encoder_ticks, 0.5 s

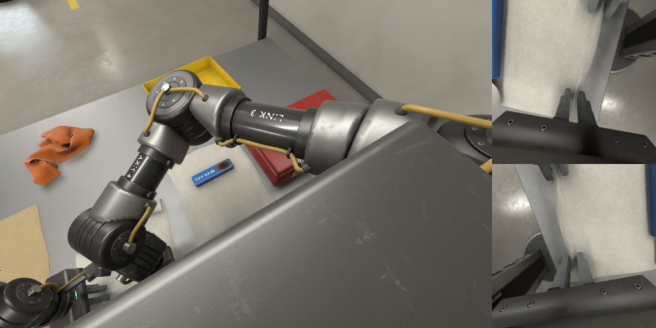R joints 74 -23 -111 102 -73 -24 129, 258 131 14, 5 15 -99, 100 -9 4, 14. L joints 77 50 -123 139 -56 -37 73, 276 273 14, 3 -14 -99, -100 7 -4, 13. Torso joints 764. Base. Head -31 61. Camera 105 -34 642, 42 -25 -87, -52 -86 0
2893,1786,784,3206,1219,1772,3511,14,2928,2623,654,3634,1416,1629,2878,13,764,0,0,2048,1694,2742

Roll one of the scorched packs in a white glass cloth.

2895,1792,785,3192,1223,1782,3492,0,2930,2622,660,3615,1419,1652,2864,6,763,0,0,2048,1694,2742
